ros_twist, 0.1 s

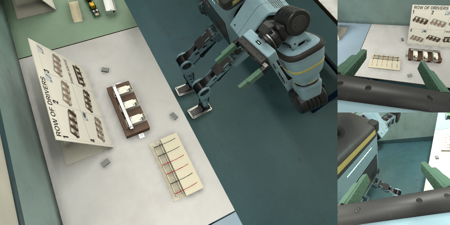R 367 -78 349, -44 82 -35, 89 44 -10, 110. L 373 442 416, 82 10 -56, -4 -97 -23, 110. Base. Camera 772 706 1005, -27 -34 -90, -88 46 9

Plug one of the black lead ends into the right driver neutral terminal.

right_twist: {linear: {x: 0.000, y: 0.000, z: 0.000}, angular: {x: 0.00, y: 0.00, z: 0.00}}
right_gripper: {position: 0.110}
left_twist: {linear: {x: 0.096, y: 0.040, z: -0.080}, angular: {x: -0.22, y: 0.29, z: 0.10}}
left_gripper: {position: 0.110}
cmd_vel: {linear: {x: 0.000, y: 0.000}, angular: {z: 0.00}}
